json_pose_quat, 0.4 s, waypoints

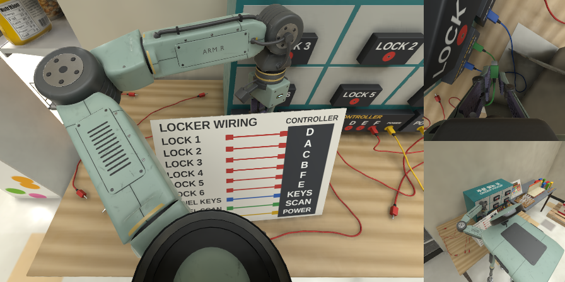R 598 -137 149, -7 -5 -100, -86 -49 9, 16. Base. Head 0 53. Camera 230 0 561, 60 0 -80, 0 -100 0
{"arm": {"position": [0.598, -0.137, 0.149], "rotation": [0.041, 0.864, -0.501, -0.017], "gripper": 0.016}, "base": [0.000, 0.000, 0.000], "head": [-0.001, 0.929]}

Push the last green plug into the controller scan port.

{"arm": {"position": [0.616, -0.238, 0.094], "rotation": [-0.007, 0.945, -0.325, 0.012], "gripper": 0.000}}
